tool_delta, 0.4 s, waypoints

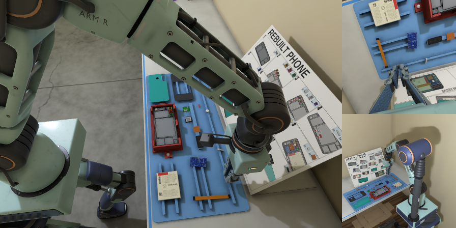R 146 535 216, 0 100 1, -11 -1 99, 7. Camera 578, -2 78 63, 100 3 0

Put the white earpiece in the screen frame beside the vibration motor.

R581639477485500500498
